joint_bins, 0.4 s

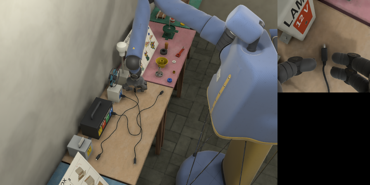R joints 107 36 -131 123 -76 -9 -12, 604 -310 29, 3 -32 -95, -100 -9 0, 26, tips 0 -25 159, 15 24 160, -15 24 161. Torso joints 687. Base. Camera 555 1101 1501, 1 -69 -73, -100 -2 0

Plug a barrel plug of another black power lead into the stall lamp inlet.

123 129 126 126 130 122 123 43 128 128 128 128 128 128 128 128 128 128 128 128 128
